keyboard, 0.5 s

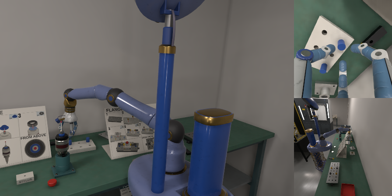R -447 549 1255, -7 100 3, -54 -6 84, 38, tips 0 -27 146, 24 13 147, -24 13 147. Base. Camera 641, 1 23 97, 100 -5 0

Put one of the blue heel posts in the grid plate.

> d1 f12 w2
